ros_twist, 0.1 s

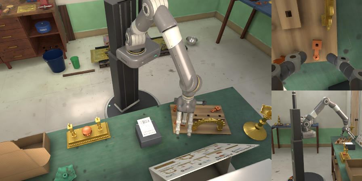R 613 -103 88, 4 4 -100, 62 -78 -1, 40, tips 0 -33 176, 30 125 157, 0 31 178, -30 125 157. Base. Camera 911 -706 960, -53 44 -72, 64 77 -1

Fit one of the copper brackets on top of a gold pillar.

twist: {linear: {x: 0.000, y: -0.001, z: -0.083}, angular: {x: 0.00, y: 0.00, z: 0.00}}
gripper: {position: 0.040}
thumb: {thumb_x: 0.000, thumb_y: 0.000, thumb_z: 0.000}
index: {index_x: 0.000, index_y: 0.000, index_z: 0.000}
middle: {middle_x: 0.000, middle_y: 0.000, middle_z: 0.000}
ring: {ring_x: 0.000, ring_y: 0.000, ring_z: 0.000}
cmd_vel: {linear: {x: 0.000, y: 0.000}, angular: {z: 0.00}}
